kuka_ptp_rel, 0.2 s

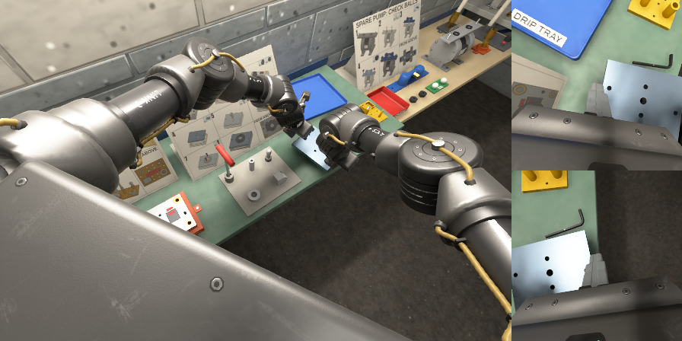R joints 71 -14 -118 37 -58 -24 -10, 653 -36 42, 45 -22 -87, -39 -92 3, 0. L joints 76 9 -124 53 -27 -8 -60, 717 126 43, 48 -16 -86, -36 -93 -3, 0. Torso joints 911. Base. Head 25 58. Camera 113 28 731, 48 22 -85, 42 -91 0

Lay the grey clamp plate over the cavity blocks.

R: PTP_REL {A1 1.66, A2 1.60, A3 1.12, A4 5.01, A5 -1.97, A6 -1.73, A7 2.61}
L: PTP_REL {A1 1.61, A2 1.18, A3 0.48, A4 3.60, A5 -1.03, A6 -1.65, A7 0.87}
